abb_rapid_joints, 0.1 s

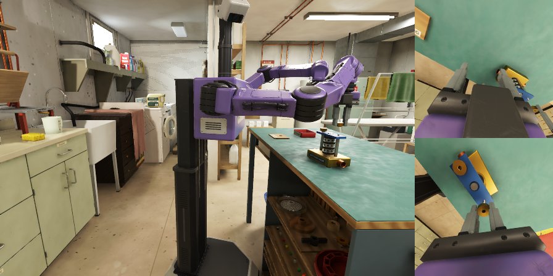R joints 86 9 115 75 -41 -147 -150, 526 1 182, 0 0 -100, 100 5 0, 25. L joints 139 54 52 105 84 106 -129, 478 264 201, 0 -1 -100, 69 -72 0, 71. Torso joints 743. Base. Camera 260 -958 307, -28 93 -22, 96 29 0
T_ROB_R: MoveAbsJ [85.8,9.0,114.8,75.5,-41.5,-146.9,-149.9], vmax, fine, tool0;
T_ROB_R: g_MoveTo 25.1;
T_ROB_L: MoveAbsJ [139.2,53.8,51.9,105.0,83.6,105.8,-128.6], vmax, fine, tool0;
T_ROB_L: g_MoveTo 70.9;
Set_torso [743.3];
Set_base [0.0,0.0,0.0];

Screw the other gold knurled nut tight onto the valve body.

T_ROB_R: MoveAbsJ [81.9,9.0,116.8,76.6,-44.5,-148.0,-156.0], vmax, fine, tool0;
T_ROB_R: g_MoveTo 0.0;
T_ROB_L: MoveAbsJ [139.1,53.7,51.9,105.0,83.6,105.8,-128.6], vmax, fine, tool0;
Set_base [0.1,0.0,0.0];
